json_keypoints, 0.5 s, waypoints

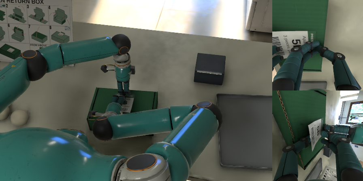R 463 -30 114, 82 8 -57, 57 7 82, 20, tips 0 -22 145, 12 16 147, -12 16 146. L 562 -21 93, 0 0 -100, 100 9 0, 0, tips 0 2 142, 12 -3 145, -12 -3 145. Base. Camera -245 -333 1061, 63 21 -75, 25 -97 -6
{"right": {"points": [365.2, -39.5, 182.4, 451.5, -31.7, 97.0, 474.5, -28.9, 130.1], "thumb": [0.0, -21.7, 144.7], "index": [11.5, 15.8, 146.5], "middle": [-11.5, 15.8, 146.3]}, "left": {"points": [562.4, -20.3, 212.7, 571.9, -20.0, 92.6, 552.0, -21.7, 92.7], "thumb": [0.0, 2.1, 142.1], "index": [11.5, -3.4, 145.3], "middle": [-11.5, -2.9, 145.4]}, "base": [0.0, 0.0, 0.000]}

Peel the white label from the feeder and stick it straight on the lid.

{"right": {"points": [329.6, -60.6, 204.0, 417.0, -52.7, 120.2, 437.8, -50.3, 150.0], "thumb": [0.0, -17.5, 143.8], "index": [11.5, 16.5, 146.8], "middle": [-11.5, 16.2, 146.5]}, "left": {"points": [562.9, -19.3, 209.7, 572.4, -18.9, 89.7, 552.5, -20.7, 89.8], "thumb": [0.0, 6.3, 142.8], "index": [11.5, -6.5, 146.4], "middle": [-11.5, -6.9, 147.1]}}
